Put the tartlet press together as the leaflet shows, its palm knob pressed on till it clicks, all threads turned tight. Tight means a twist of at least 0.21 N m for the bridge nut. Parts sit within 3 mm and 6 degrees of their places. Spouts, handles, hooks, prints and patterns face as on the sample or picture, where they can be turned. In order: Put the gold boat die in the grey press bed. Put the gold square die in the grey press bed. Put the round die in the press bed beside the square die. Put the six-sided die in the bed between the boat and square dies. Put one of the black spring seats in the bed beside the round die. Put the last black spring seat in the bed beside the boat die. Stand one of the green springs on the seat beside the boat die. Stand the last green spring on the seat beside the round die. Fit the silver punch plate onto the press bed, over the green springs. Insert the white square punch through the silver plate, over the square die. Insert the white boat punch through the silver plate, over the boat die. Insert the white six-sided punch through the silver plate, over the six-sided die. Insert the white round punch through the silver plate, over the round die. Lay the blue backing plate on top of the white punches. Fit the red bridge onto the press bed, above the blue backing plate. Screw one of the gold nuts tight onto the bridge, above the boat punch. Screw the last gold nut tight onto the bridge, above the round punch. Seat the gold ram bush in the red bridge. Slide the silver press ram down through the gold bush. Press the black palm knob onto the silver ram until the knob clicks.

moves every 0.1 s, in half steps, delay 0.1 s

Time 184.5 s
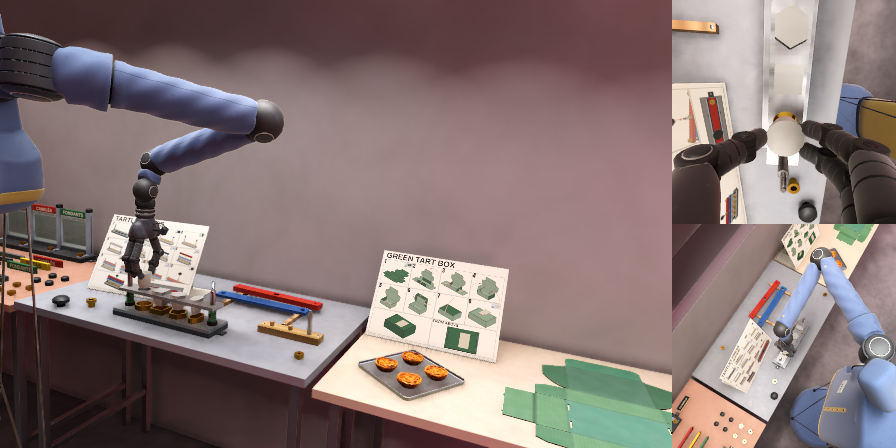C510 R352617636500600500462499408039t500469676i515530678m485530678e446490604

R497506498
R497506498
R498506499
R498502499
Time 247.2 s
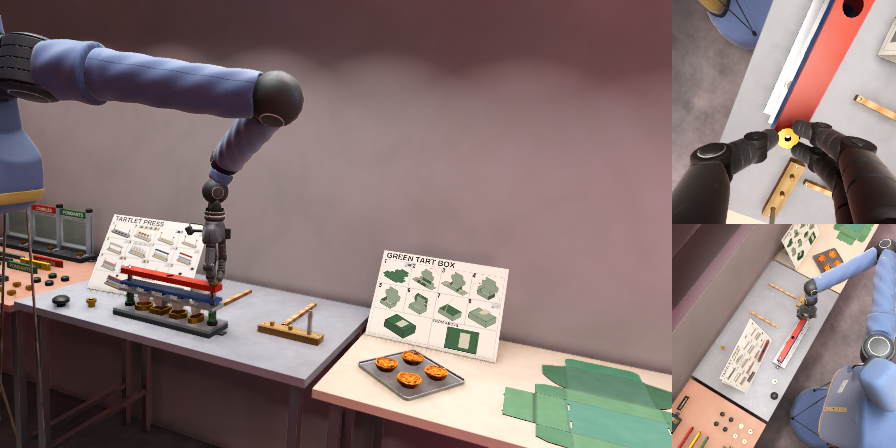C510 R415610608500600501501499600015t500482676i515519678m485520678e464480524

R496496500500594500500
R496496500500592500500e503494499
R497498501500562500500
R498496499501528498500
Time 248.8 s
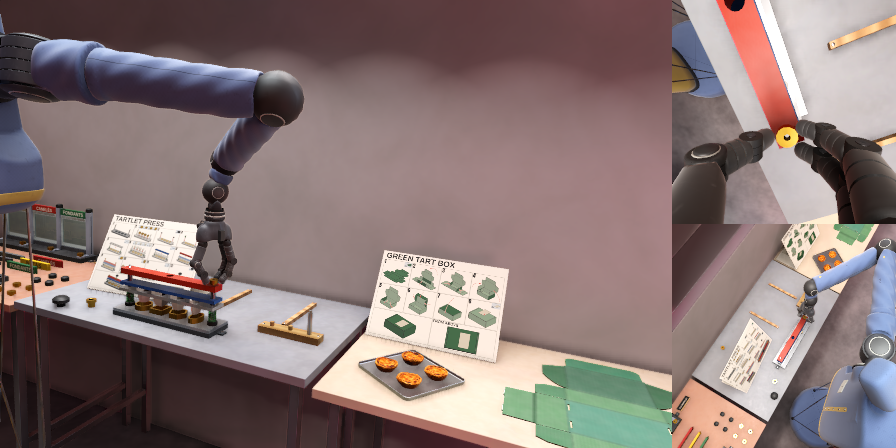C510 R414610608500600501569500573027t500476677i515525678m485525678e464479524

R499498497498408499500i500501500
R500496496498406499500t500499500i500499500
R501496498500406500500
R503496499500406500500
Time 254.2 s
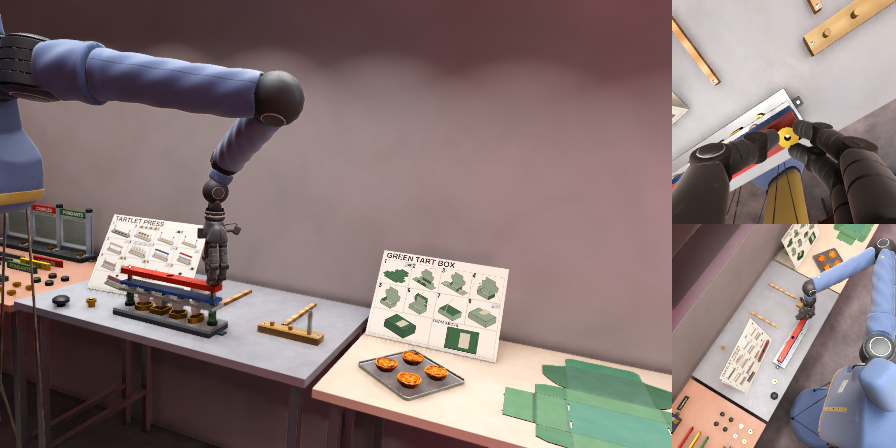C510 R414610610500600500552501415013t500483675i515519678m485516677e464479526

R503496499500596500500
R503496499500596500500
R504496498498596499500
R504496498498596499500
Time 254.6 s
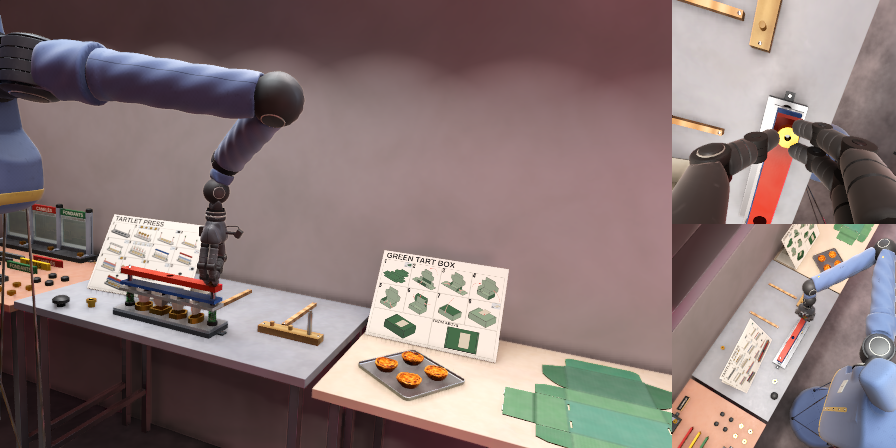C510 R415610611500600501474501404013t500483675i515519678m485517677e464480526

R502496497500596500500
R503496495501598498500e501492494
R501496494501598498500
R501496494500600500500
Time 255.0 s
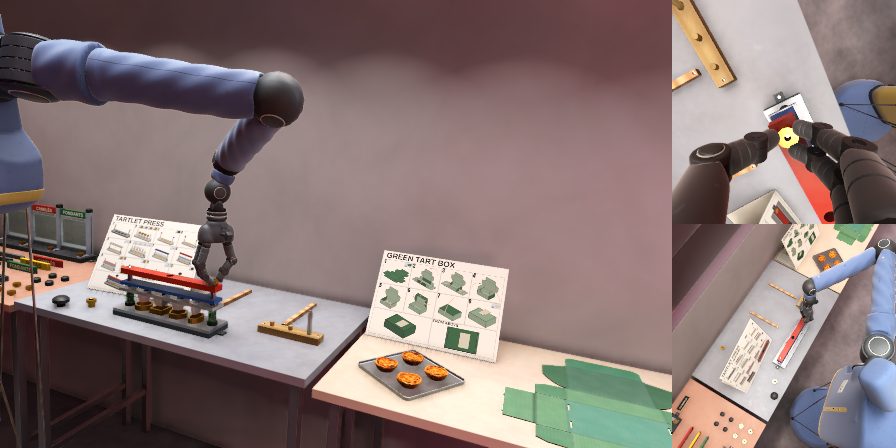C510 R415610610500600500417500445013t500483675i515519678m485517677e464479525

R500496493500596500500
R500496493500592500500
R499496495500592500500
R497496494500592500500
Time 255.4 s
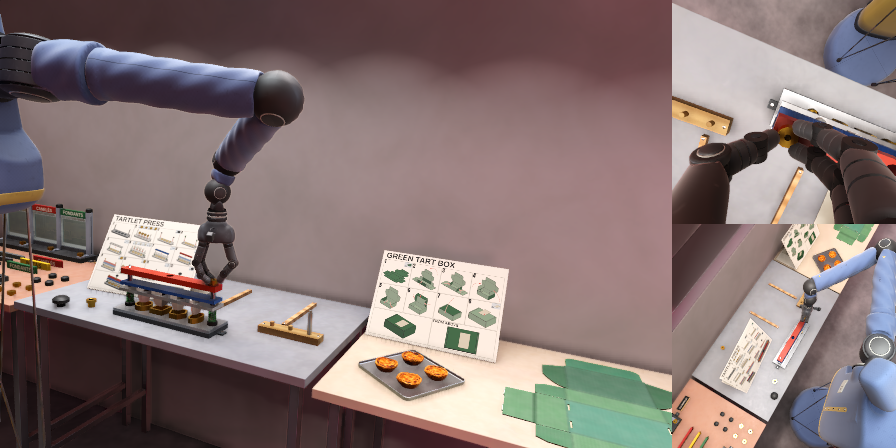C510 R416610610500600501401500516013t500483675i515519678m485517677e464479524

R497496494500592500500
R497496494500592500500
R494496494500592500500
R494496494500594500500
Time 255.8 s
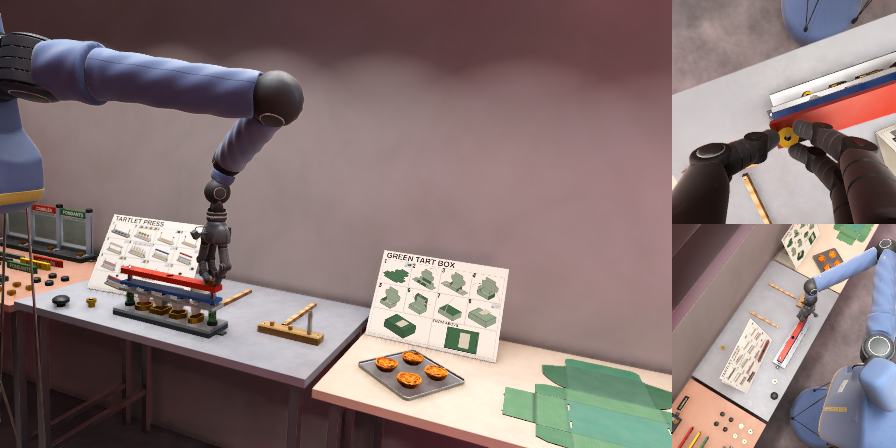C510 R416610609500600501435499576013t500483675i515519678m485517677e464480523

R493496496500584500500
R495496497500548500500
R497496498500516500500
hold
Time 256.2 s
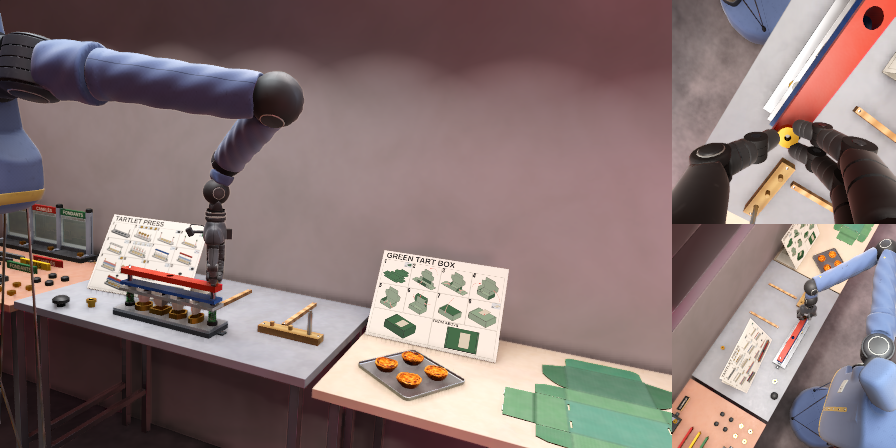C510 R415610608500600501486499599013t500483675i515519678m485517677e464480523

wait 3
R498496496
hold
hold
R496496495498512499500
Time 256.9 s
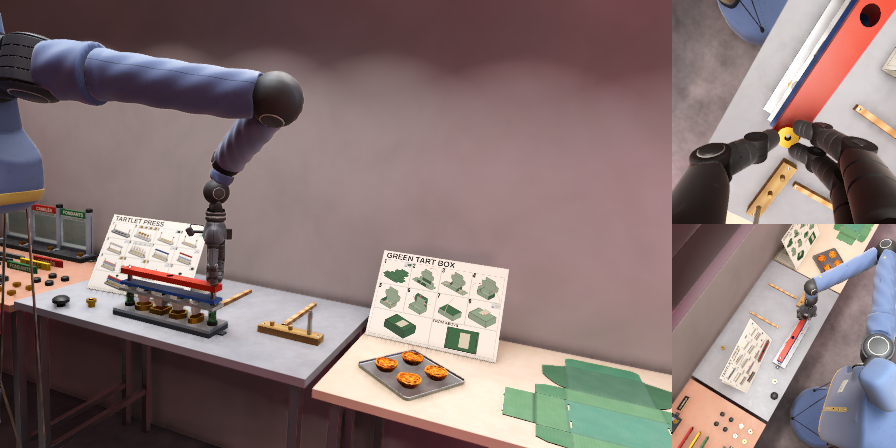C510 R415610608500600501487499599013t500483675i515519678m485517677e464480523

R495496497498524499500
R495496497500536500500
R495496497500544500500
R495496497500530500500
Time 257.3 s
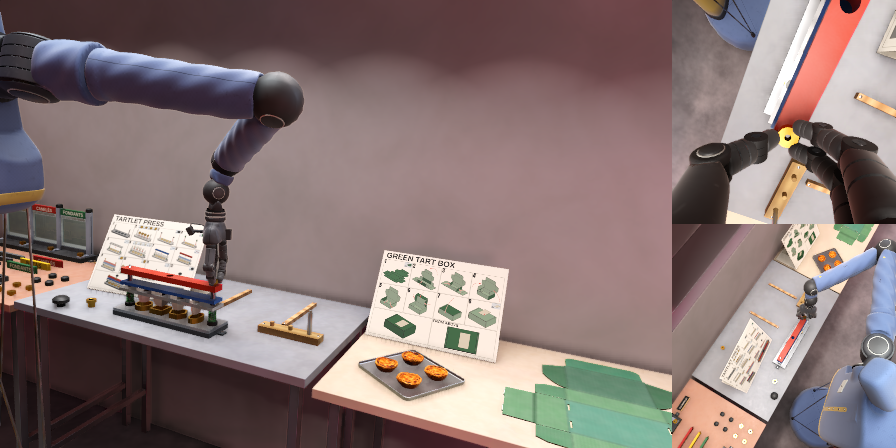C510 R415610608500600500503500600013t500483675i515519678m485517677e464480523

hold
hold
R497496498500512500500e503492499
R495496497500524500500t500528486i500474489m500475489
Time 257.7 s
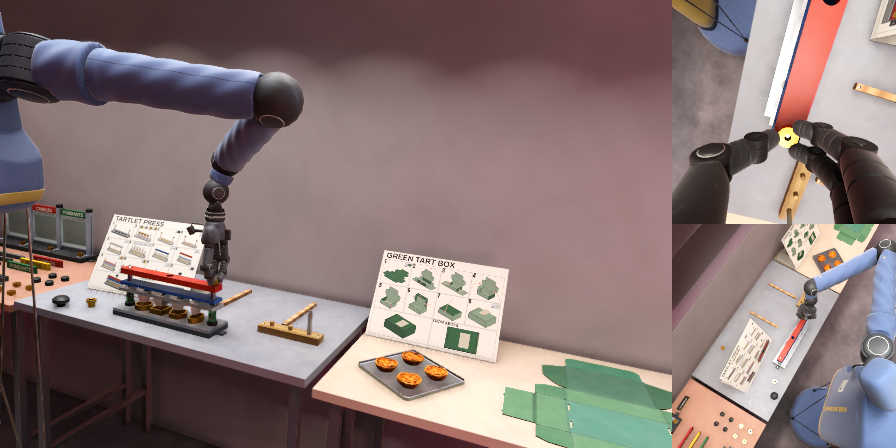C510 R415610608500600500517500599013t500483675i515519678m485517677e464480523

R495496497500538500500
R495494497500544500500
R498496496500530500500
R498498496m500472487
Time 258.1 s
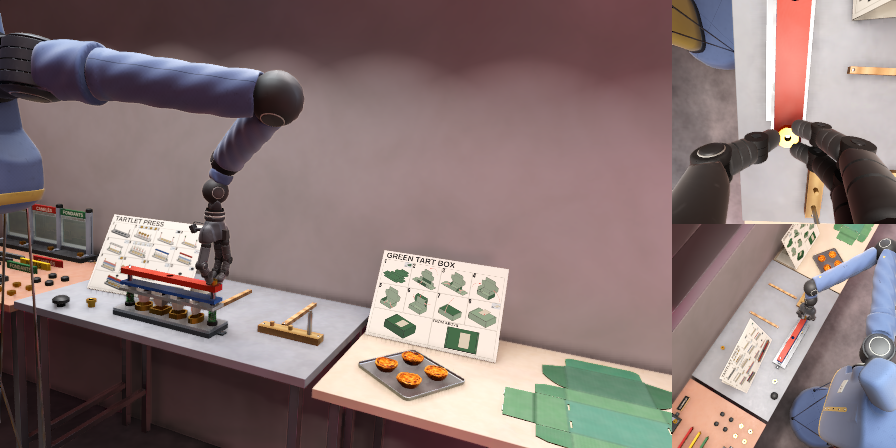C510 R414610608500600500542500591012t500484675i515518678m485519679e464479524

R499500497501504498500
Ri500478490m500474488
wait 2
Rt500513494i500486494m500483493
R500506493500500500500t500496501i500499499m500497498
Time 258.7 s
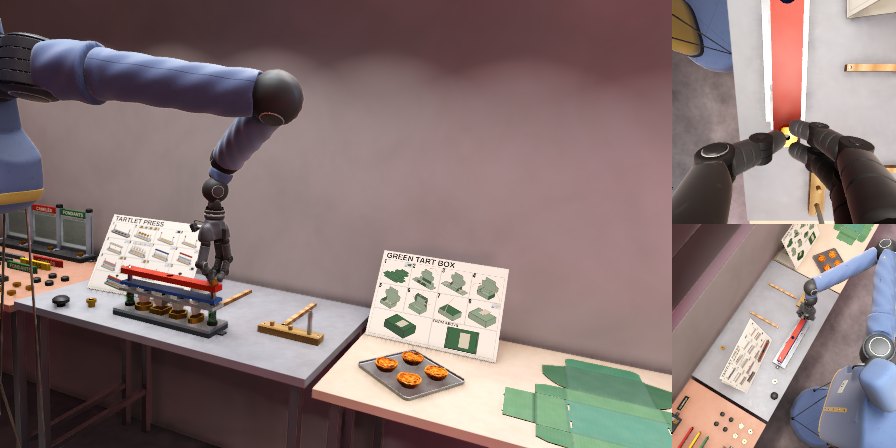C510 R414609609500600501544500590003t500491672i515515677m485517678e464479524

R500506493500498500500t500484504i500509501m500507500
R500506493499494497500t500481504i500511501m500508500
R500504493499486497500t500478506i500512502m500509501
R499504497500474500500t500483504i500509501m500505500
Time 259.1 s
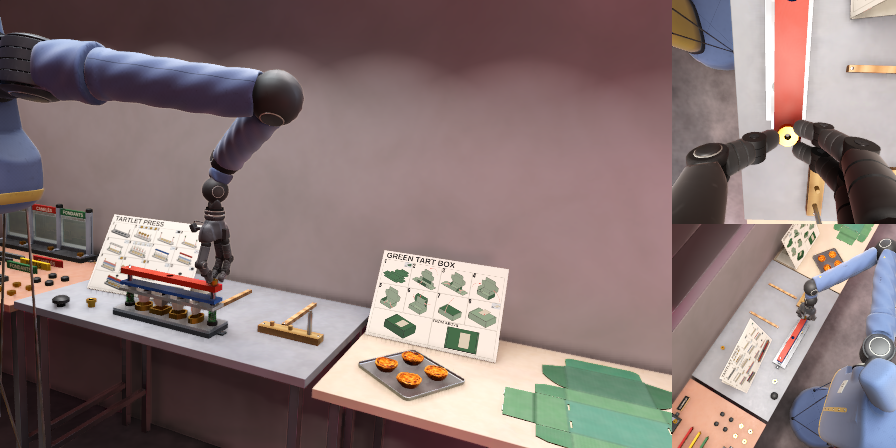C510 R414609608500600500541500591016t500483673i515521677m485522678e464479524

R500498500500450500500t500497501i500506501m500501500
R498496499500428500500t500503500i500501500
R498496499500418500500i500497500
R500496500500418500500
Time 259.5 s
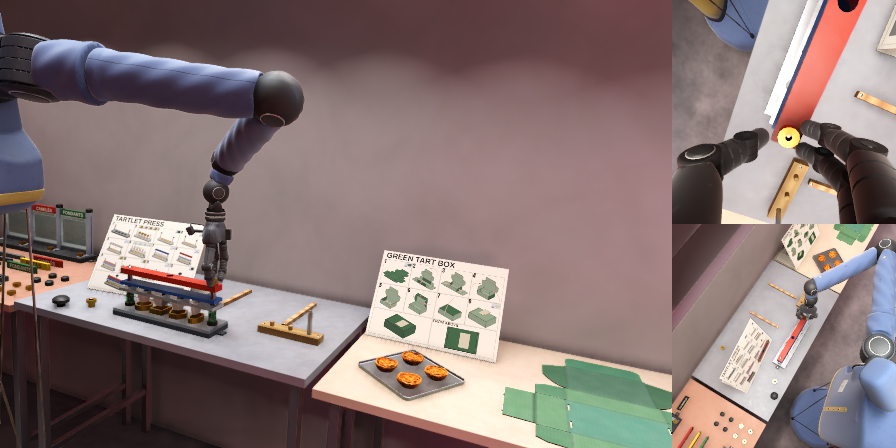C510 R415610608500600500498500600034t500471677i515529678m485526678e464479524

R502496501500418500500
R502496501500424500500
R498498499501452498500
R497498498
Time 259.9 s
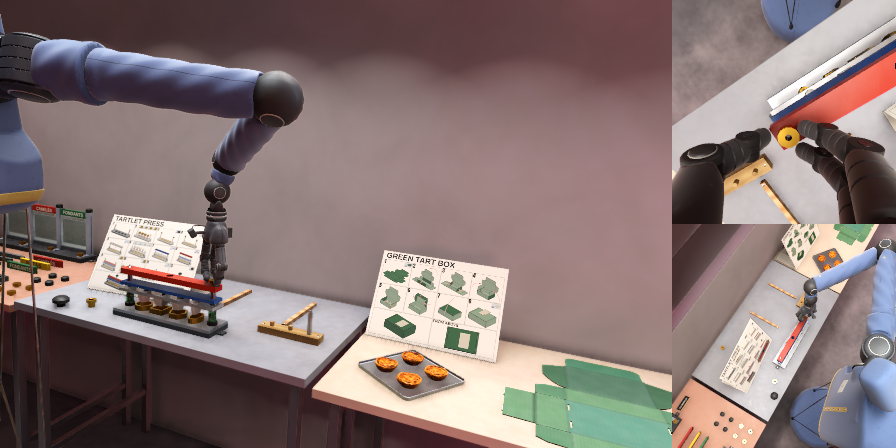C510 R416610608500600500444500583031t500473677i515526678m485526678e464480523

R497496498500498500500
hold
hold
R498498499t500505500i500495500m500496501
Rt500506500m500496501
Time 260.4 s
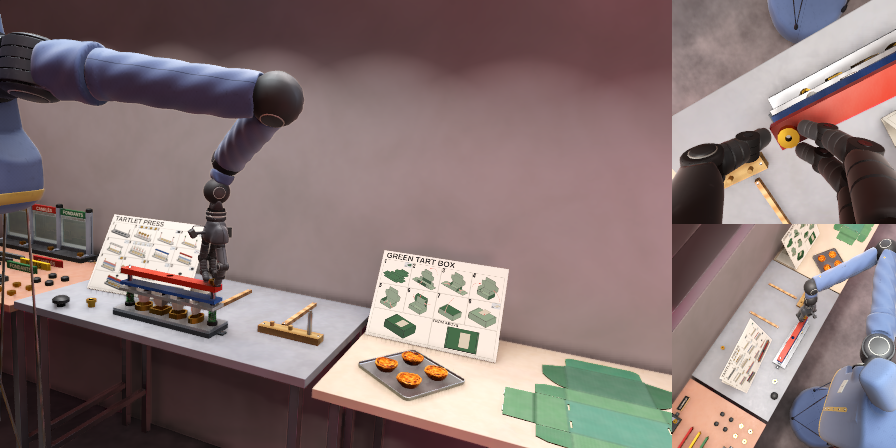C510 R415610608500600500441500581031t500473677i515526678m485526678e464480523

Rt500506500i500494500m500495500
Rt500506500i500499500m500494500
Rt500506499m500493499
Rt500506499m500499499
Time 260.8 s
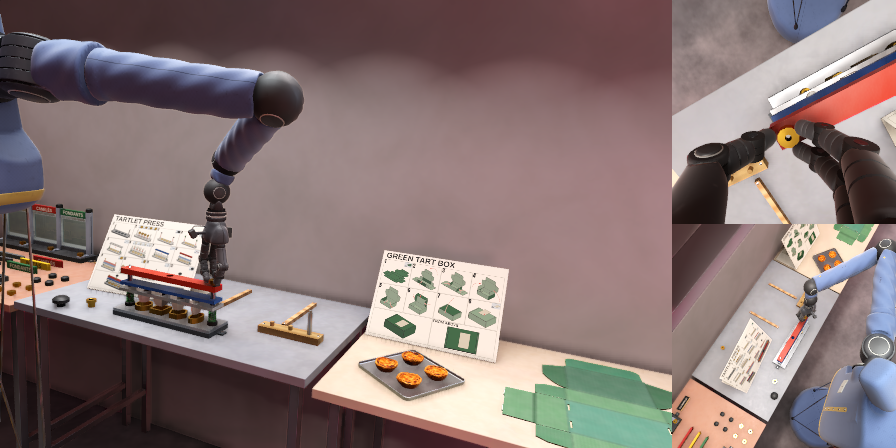C510 R415610608500600500441500581020t500479677i515522679m485522679e464480523

Rt500502499i500497499m500497499
Rt500512495i500488496m500488496
Rt500523489i500479492m500478492
Rt500524488i500479492m500478491
R497496498500504500500
R497496498500520500500t500521490i500482493m500481492
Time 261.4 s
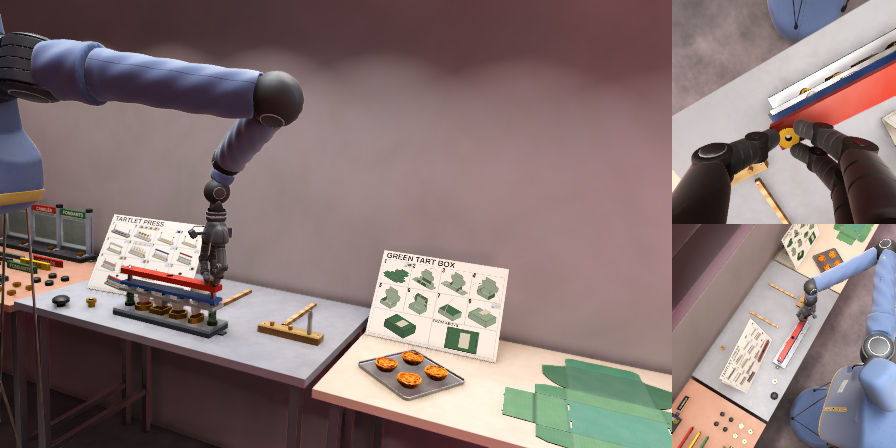C510 R416610608500600500441500581014t500484676i515520678m485519678e464480523

R497496498500540500500
R496496500500564500500t500522489i500481492m500479491
R496498500501576498500t500525487i500479491m500476490
R497498501501552498500t500529485i500478491m500472488
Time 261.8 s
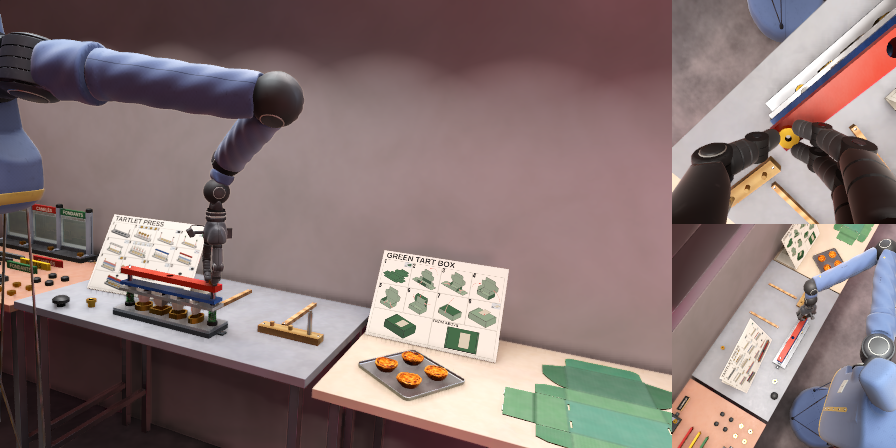C510 R415610608500600500467500594014t500484676i515519678m485520678e464480523

Rt500530484i500479491m500469486
R503500502502506501500i500482492m500467485
Ri500485493
hold
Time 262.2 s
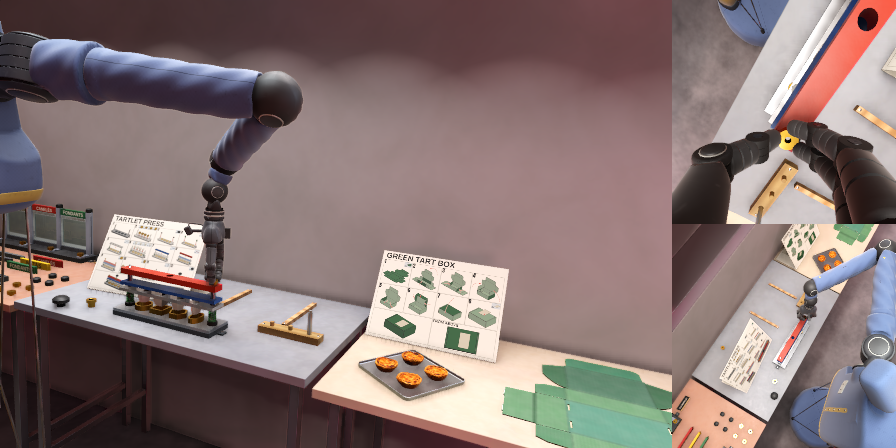C510 R414610608500600500489500599010t500486675i515513676m485522679e464480524

Rt500516492i500488494m500478491
R504504500501500498500t500503499i500496498m500493498
R504504500501498498500t500495502i500501500m500501500
R504504500501496498500t500494502i500503500m500502500
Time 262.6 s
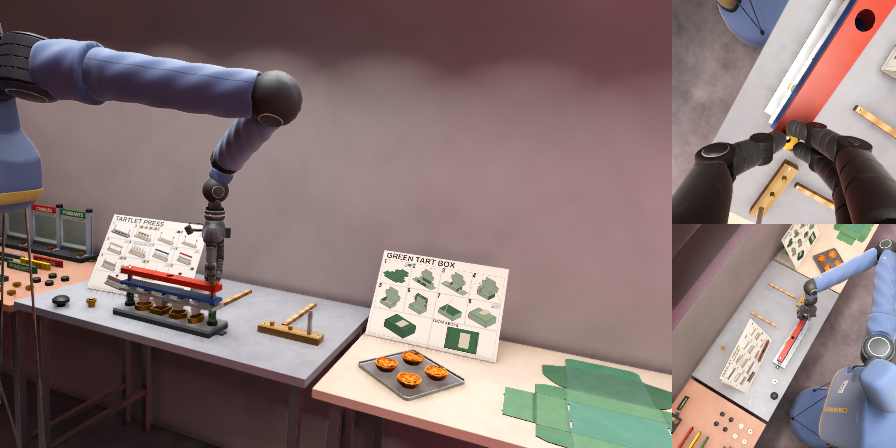C510 R414609608499600500489500599004t500491672i515512676m485522679e464480524

R504504500501494498500t500492502i500505500m500503499
R504504500503486499500t500491503i500506501m500504500
R505504499503476499500t500484504i500512502m500504499e500492496
R505504499501470498500t500481505i500514503m500501499
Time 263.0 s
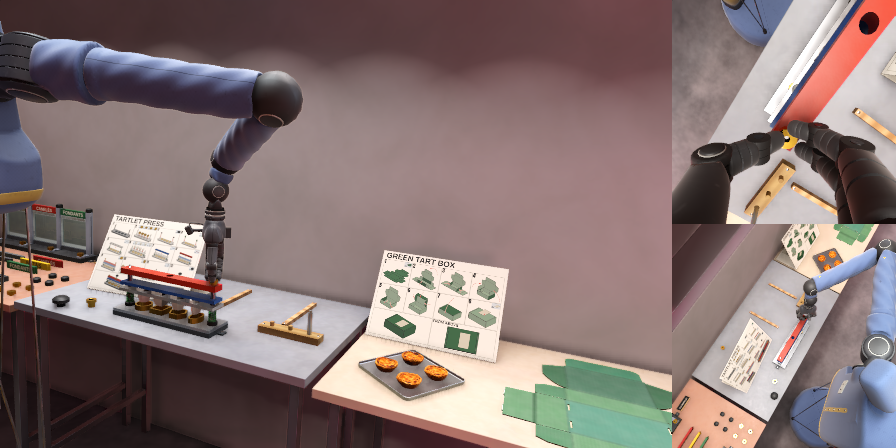C510 R414609608499600500483500598009t500489671i515514675m485525679e464480523

R503504499501468498500t500478506i500515503
R498500499501480498500t500489503i500511503m500499500
Rt500500501i500502501m500499500
Rt500505500i500497500
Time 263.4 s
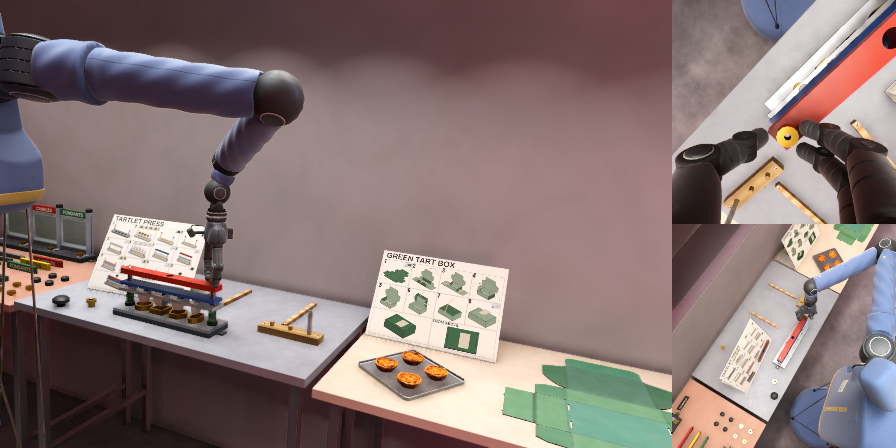C510 R416610609500600500464500593038t500468677i515529678m485527678e464479524

Ri500495499
Rt500505499i500495499m500496500
Rt500506500i500494500m500495500
Rt500506500i500495500m500495500
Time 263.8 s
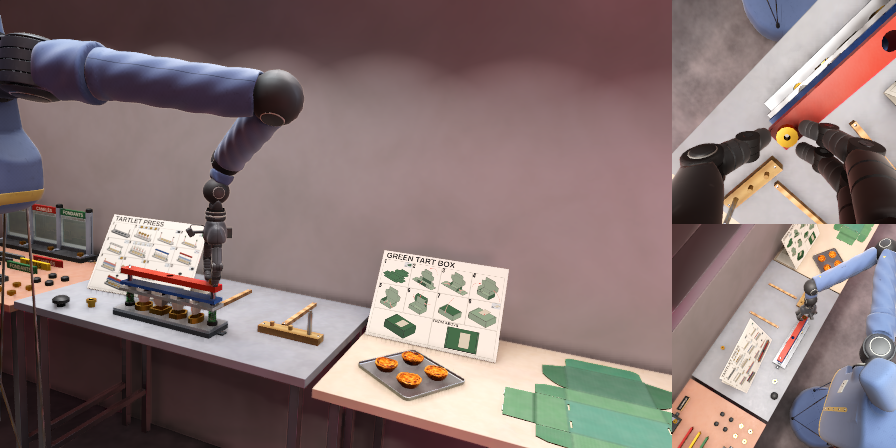C510 R415610609500600501464500593031t500473677i515526678m485525678e464479524

Rt500505500i500495500m500495500
R497498498t500506500i500499500m500495500
Rt500506500m500495500
Rt500501500i500498500m500499500
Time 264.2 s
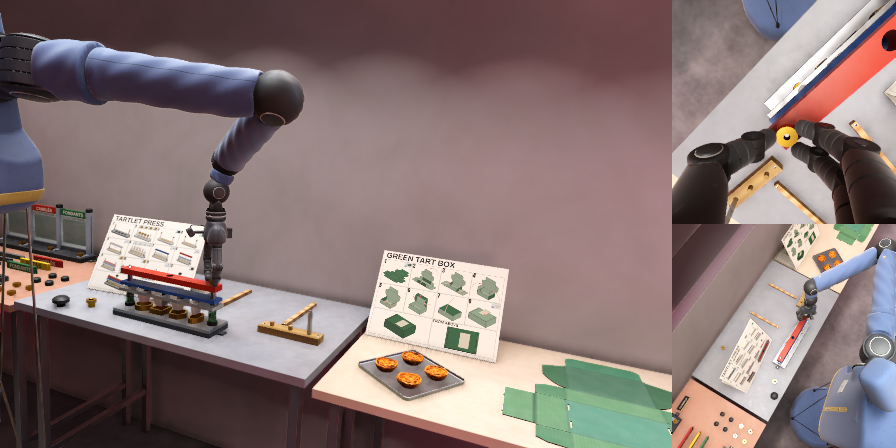C510 R415610609500600501464499593020t500479677i515523678m485520678e464479524

Rt500512494i500488496m500490496
Rt500525487i500478491m500480491
Rt500533481i500472487m500472487
R497496498500502500500i500473488
R497496498500516500500
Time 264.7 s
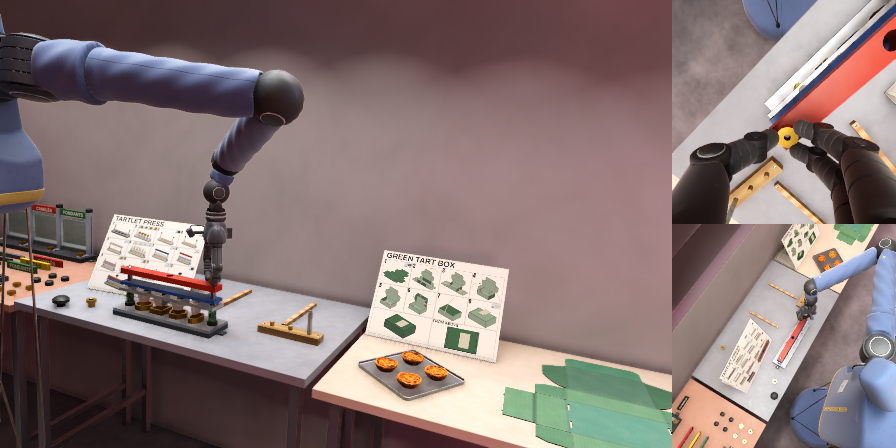C510 R415610609500600501464500593015t500483676i515520678m485518678e464479524

R495496497500532500500t500531483
R494496499500542500500
R492496498500546500500
R492496498500532500500
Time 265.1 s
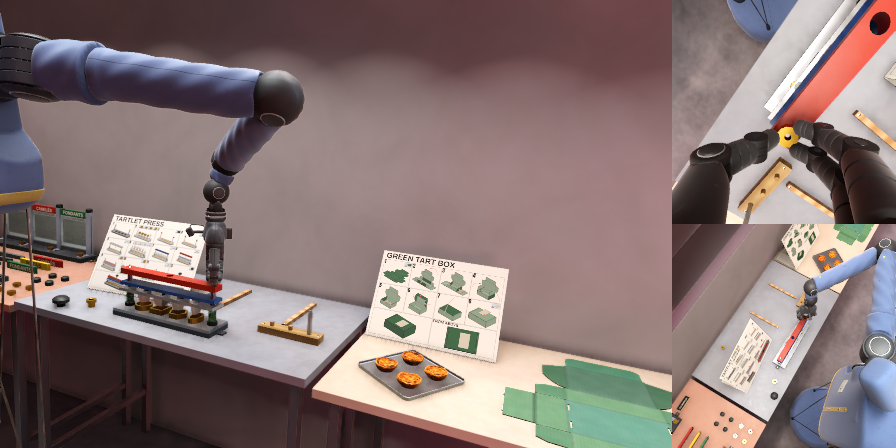C510 R415610608500600500483500598013t500483675i515521678m485517677e464479524

Ri500471488m500483493
hold
hold
Rt500516493i500485495m500491496
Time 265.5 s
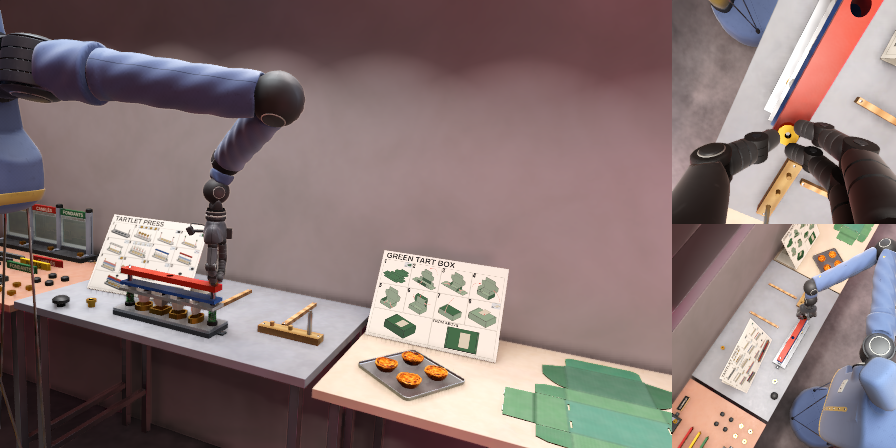C510 R416610608501600500496500600011t500484675i515521678m485512676e464479524

R491500499501498503500t500499501i500499500m500499500
R492504498501496503500t500491503i500503500m500501499
R490504497502494501500t500490504i500504500m500503500
R490504497500484500500t500489503i500505500m500505500
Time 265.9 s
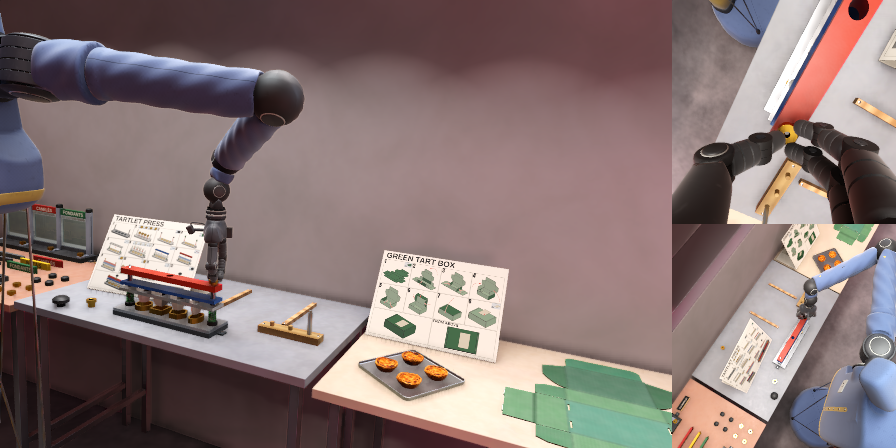C510 R415609609500600500495500600005t500490672i515521678m485512676e464479524

R493504496500476500500t500485504i500505500m500510501
R493506496499472502500t500482505i500502500m500514502
R494506494499470502500t500480506m500515503
R497502498502480501500t500489502m500512502
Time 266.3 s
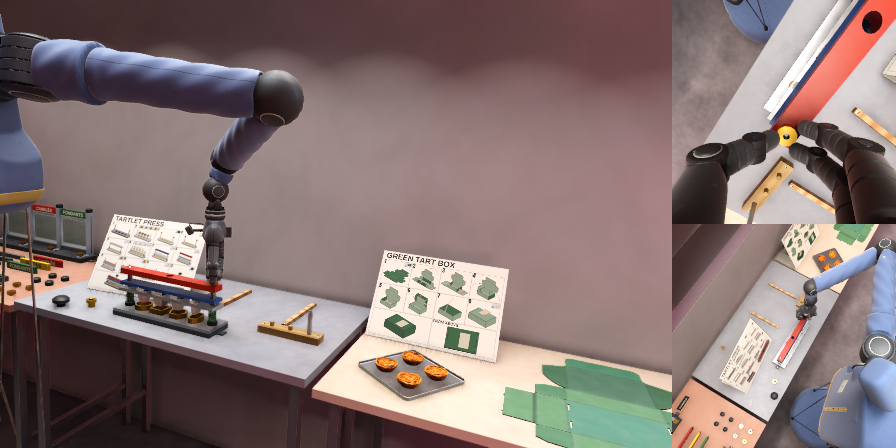C510 R415609608500600500479500598023t500478675i515526678m485520676e464479524

Rt500499500m500503501
Rt500504499m500498500
Rm500496500
Rt500505500i500496500m500496500
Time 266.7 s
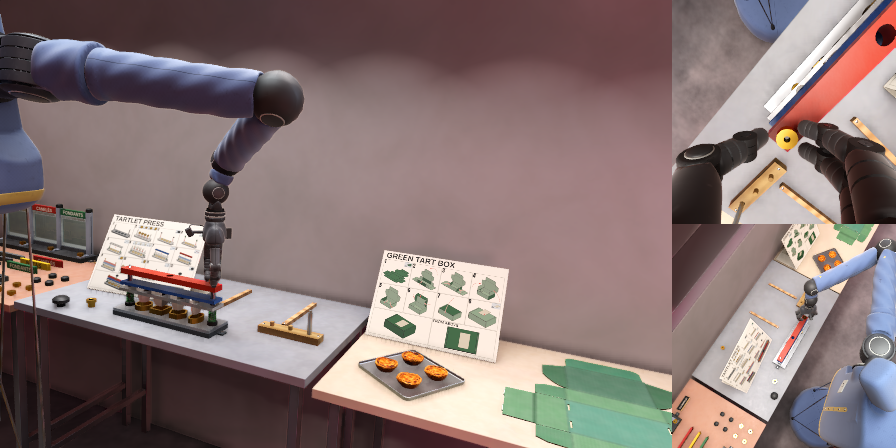C510 R415610608500600501471499596036t500469677i515526678m485529678e464479524

Rt500505500i500495500m500495500
Rt500505500i500495500m500495500
Rt500505500i500495500m500495500
Rt500505500i500495500m500495500
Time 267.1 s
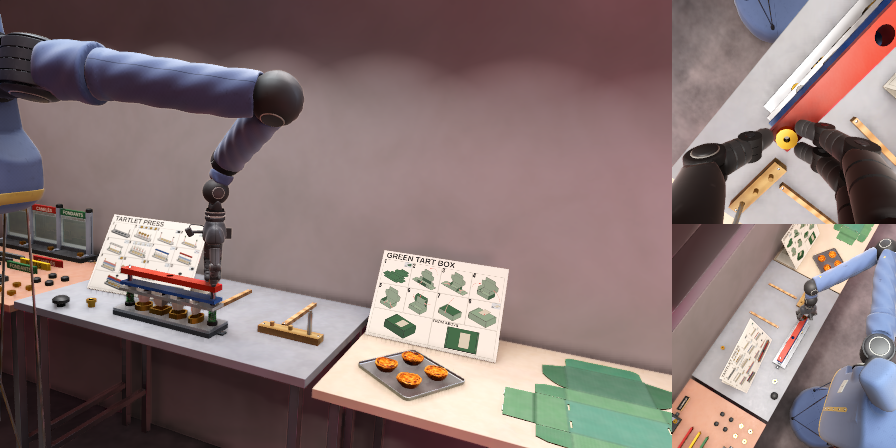C510 R415610608500600501471499596024t500476677i515522678m485523678e464479523

Rt500505500i500495500m500495500
Rt500506498i500496498m500495498
Rt500518492i500486494m500485494
Rt500530484i500477489m500476489
Rt500533482i500475489m500473488
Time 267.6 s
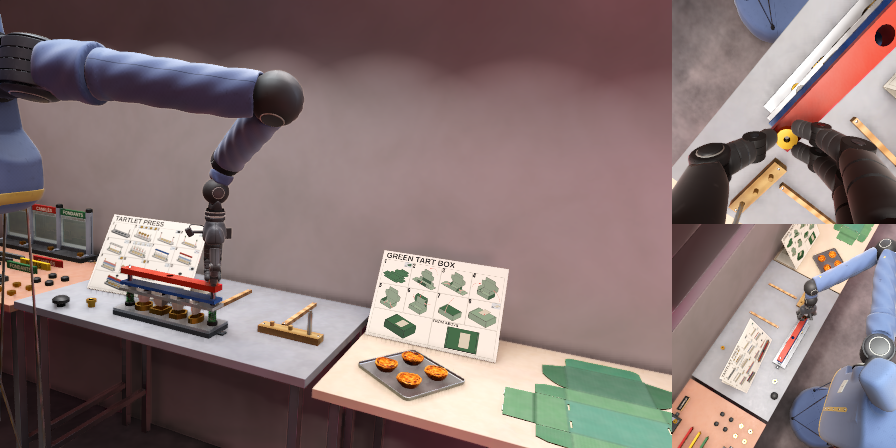C510 R415610608500600501471499596016t500481676i515517677m485520678e464479523

R498496499500502500500m500472488
R498496499500516500500
R497496498500532500500
R498496499500542500500
R498496499499546497500
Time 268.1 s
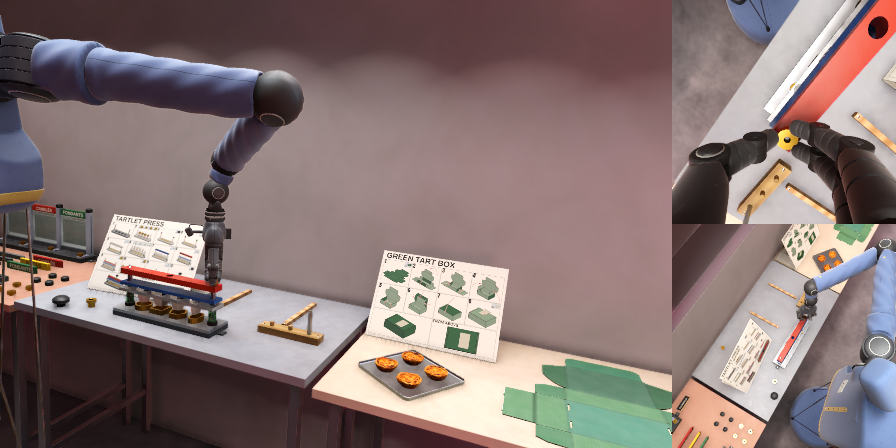C510 R414610608500600501482499598013t500482675i515515677m485521678e464479523

R503498499499530497500i500485493m500468485
R503502499500512500500t500522488i500483492m500470487
hold
hold
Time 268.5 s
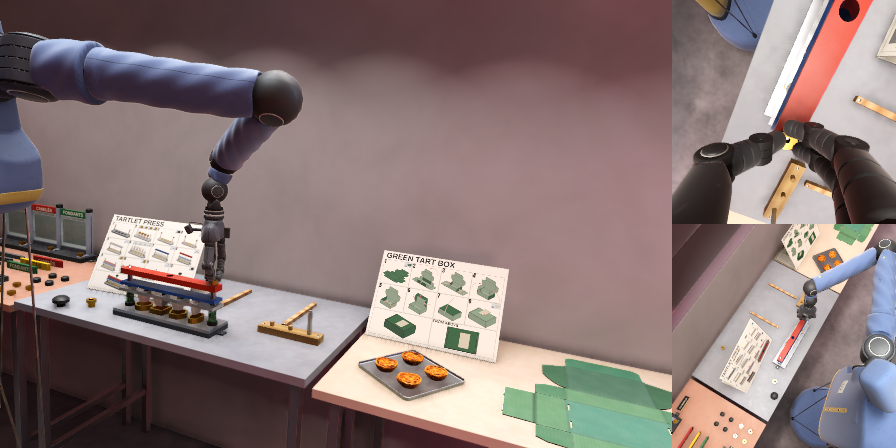C510 R414609608500600500502500600002t500491672i515508675m485522679e464480524

R504504498t500519490i500487493m500473488
Rt500504498i500500498m500486494
Rt500486504i500515502m500502498
R504500498t500479505i500521503m500507499
R504478498t500475506i500524504m500508499
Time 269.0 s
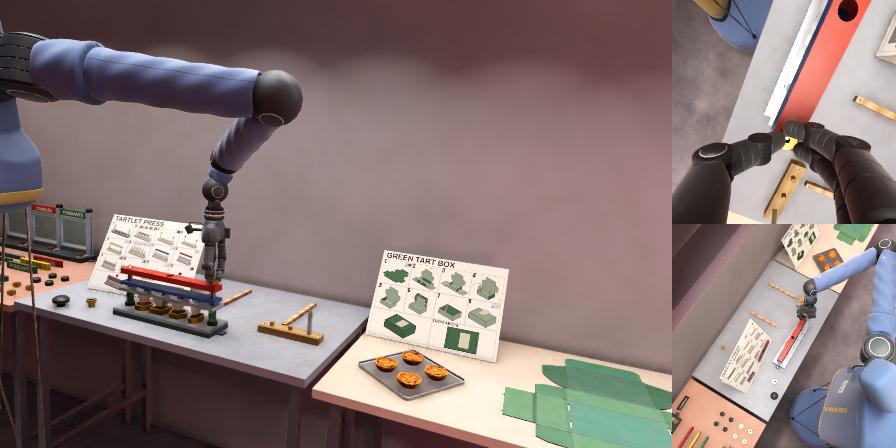C510 R414609608499600500503500600003t500490671i515509674m485523679e464480524

R500456500501500498500t500480504i500522504
R488442516501488498500t500495500i500508501m500503500
R476444537501474498500t500501499i500500501
R472458551500466500500t500504499i500496500m500499500
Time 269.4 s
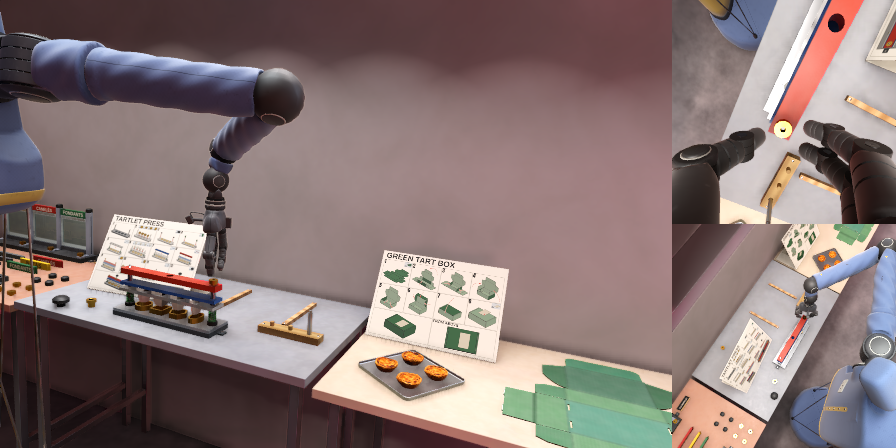C510 R414602610500600501499499600044t500466677i515533678m485530678e464478523

R473474554498464499500e504498560
R473478554498462499500e504492565
R473478554500462500500e500496560
R473478554500462500500
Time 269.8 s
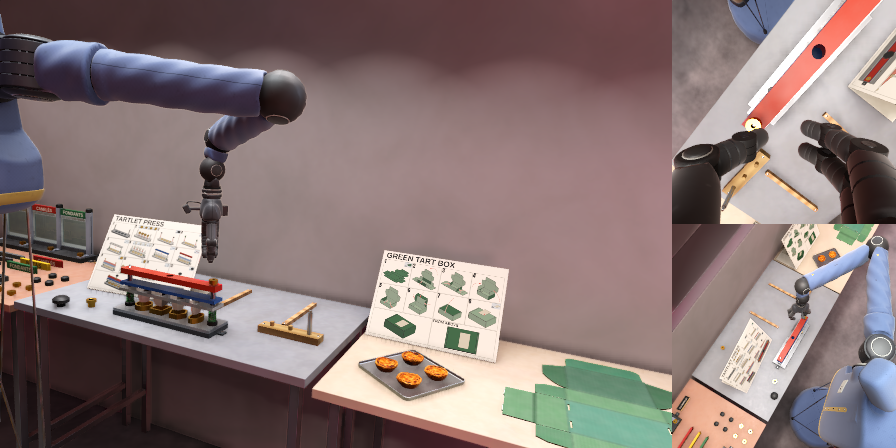C510 R409595622500600500472500596038t500469676i515530678m485529678e465478536

R472478551500462500500
R471476553500462500500
R471476553500462500500
R473478554500462500500e492488560
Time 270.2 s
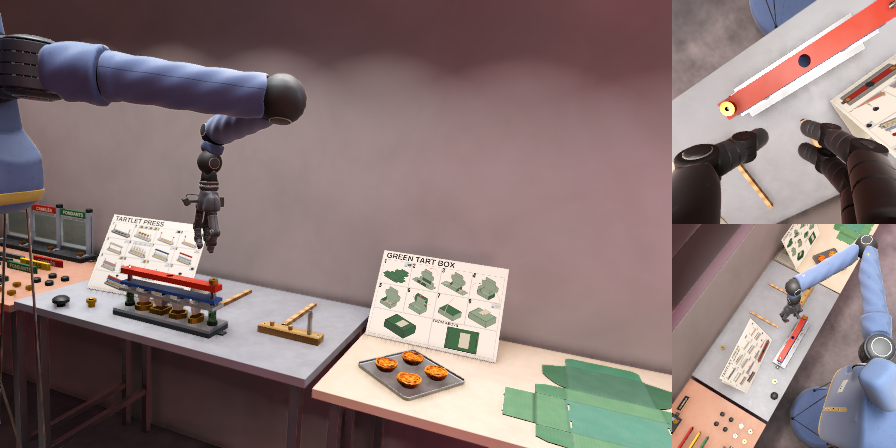C510 R402590635500600500442500582038t500469676i515529678m485529678e464477551

R473480554500464500500e491474562
R472478556501464498500e490462564
R471476553501462498500e485454565
R471476553500462500500e486452559
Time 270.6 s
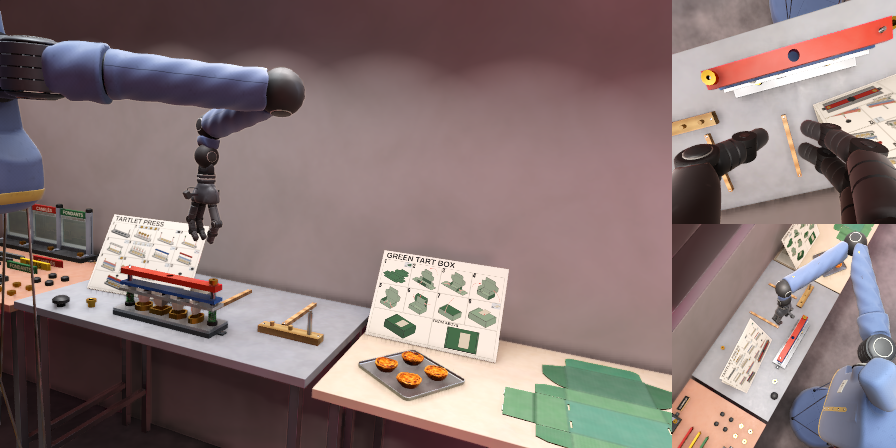C510 R397586648500600500421500562038t500469676i515529678m485529678e461472566

R473476554500462500500e483470557
R473476554500462500500e482484554
R473478554500464500500e485486549
R473478554502464501500e480476551
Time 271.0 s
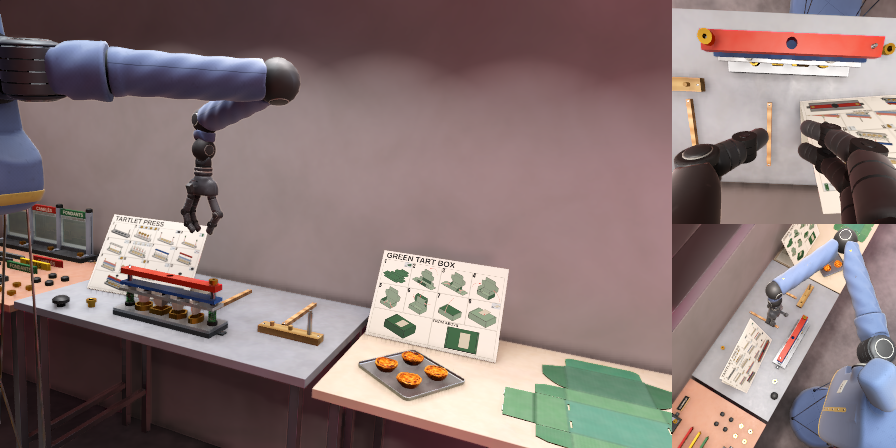C510 R391581660500600500407500536038t500469676i515529678m485529678e457464580

R471478553502462501500e476460553
R471478553500462500500e472462556
R472476556501462498500
R471478553500462500500
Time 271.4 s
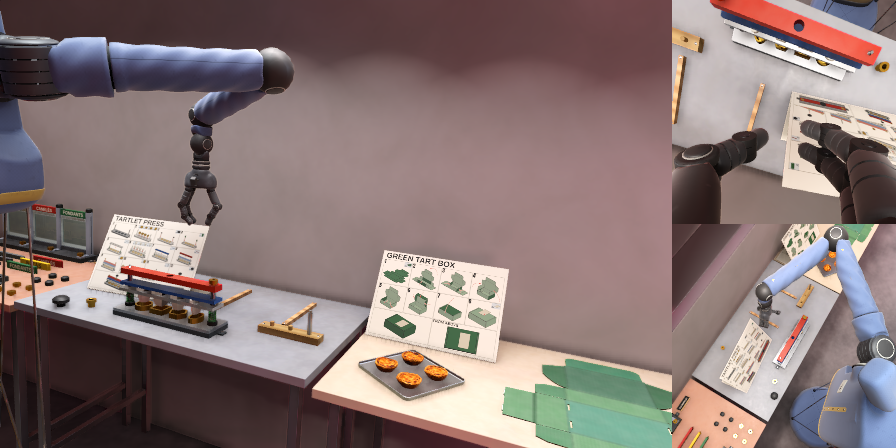C510 R386577672500600500400500508038t500469676i515529678m485529678e451456593

R473478554500464500500
R471482553500462500500
R471484553502462501500
R471488553503464499500e472486544
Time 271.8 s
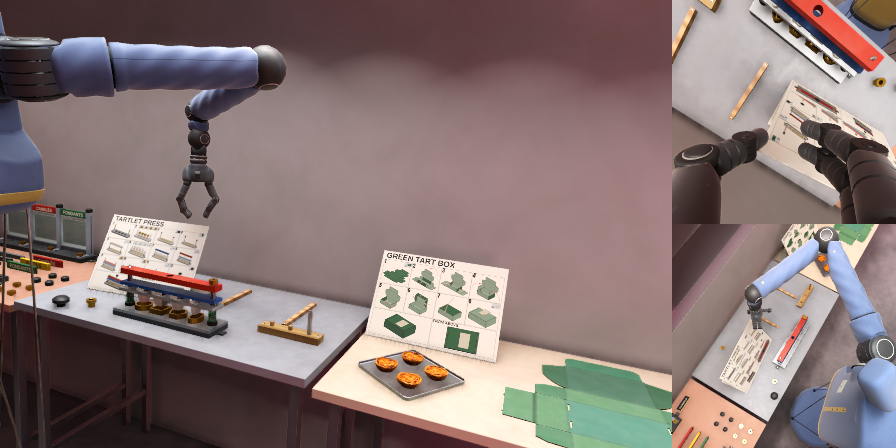C510 R380573685500600500402500479038t500469676i515529678m485529678e445453605

R471490553501462498500
R470492555500462500500
R470496555500462500500
R471500553503462499500
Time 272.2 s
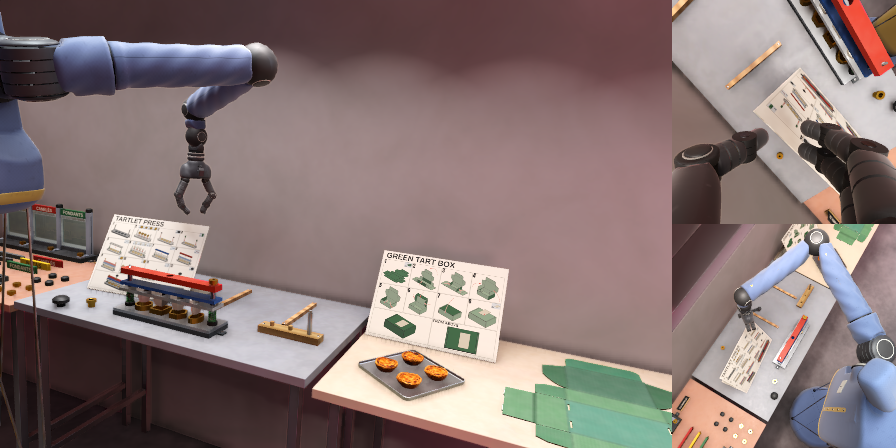C510 R374572697500600500413500451038t500469676i515529678m485529678e437450616

R471502553503464499500
R471506553500464500500e460498548
R471510553500462500500e457498549
R471514553503462499500e459504546
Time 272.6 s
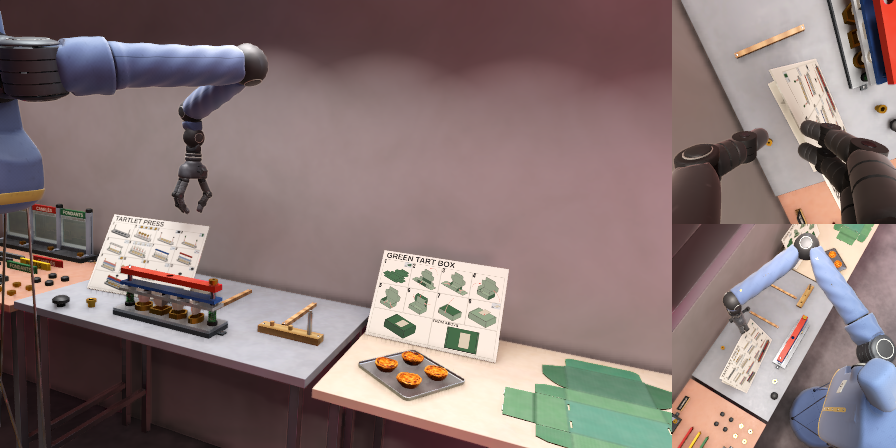C510 R368573709500600499430500428038t500469676i515529678m485529678e429449627

R471520553503462499500
R471524553502462501500
R471530553500464500500e456530548
R471538553501464498500e453536549
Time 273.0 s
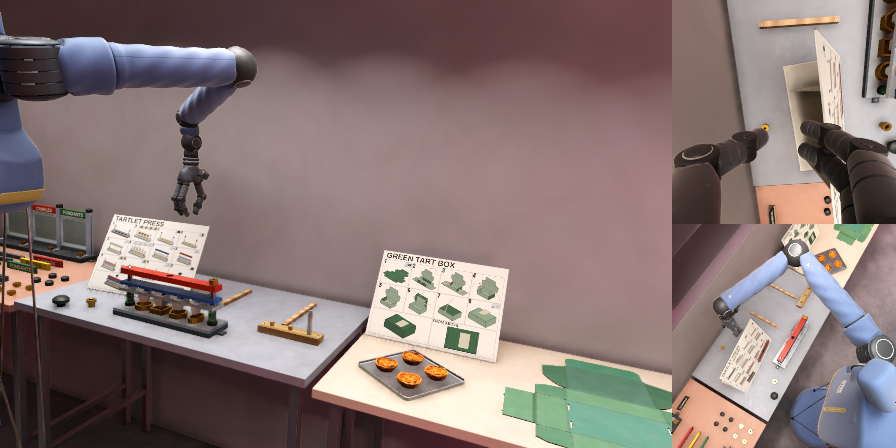C510 R363579722500600500454500411038t500469676i515529678m485529678e419450637

R471542553503462499500
R470542552503462499500
R470544552503462499500
R470552552502462501500
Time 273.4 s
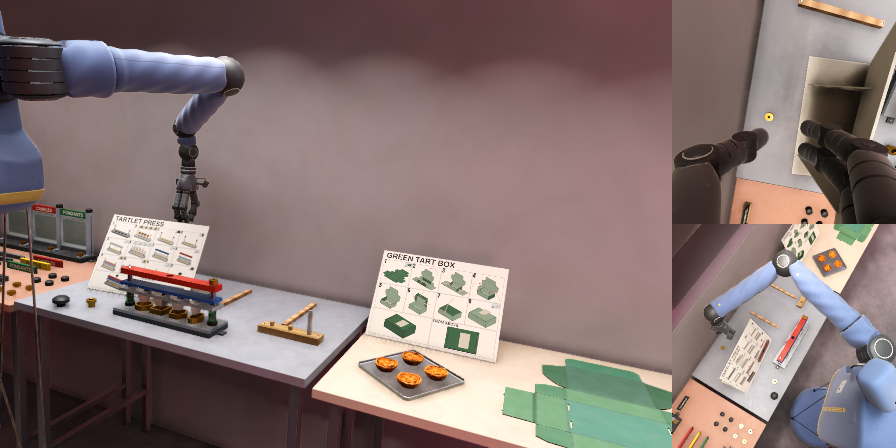C510 R357589734500600500482500402038t500469676i515529678m485529678e408456648

R472564551502464501500
R476580544503468499500
R480594535503474499500e441564537
R488602521503484499500
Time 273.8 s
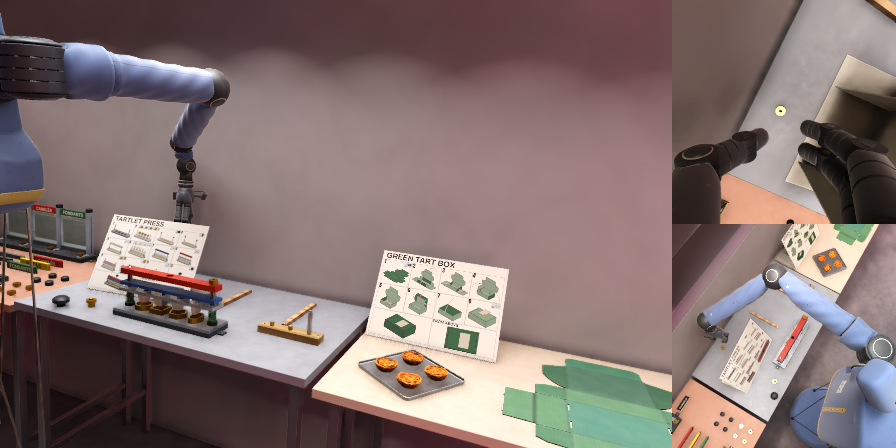C510 R352602744500600500505500400038t500469676i515529678m485529678e395465657

R492604509503492499500
R498602499
R498594496
R499572495
